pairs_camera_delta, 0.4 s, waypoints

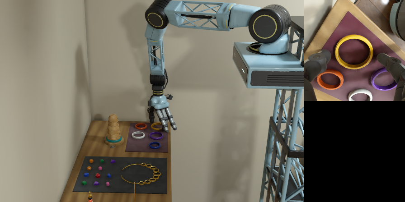R 34 126 2349, 0 92 38, 56 31 -76, 92, tips 0 -59 176, 30 120 161, 0 57 178, -30 125 157. Camera 1059, 0 -92 -39

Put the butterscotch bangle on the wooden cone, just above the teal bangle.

position x=+0 y=+7 z=+4 rotation rx=+0.0 ry=-0.2 rz=+0.3 grip=-7 thumb thumb_x=+0 thumb_y=+5 thumb_z=+0 index index_x=+0 index_y=+5 index_z=-5 middle middle_x=+0 middle_y=-5 middle_z=+0 ring ring_x=+0 ring_y=-1 ring_z=+0
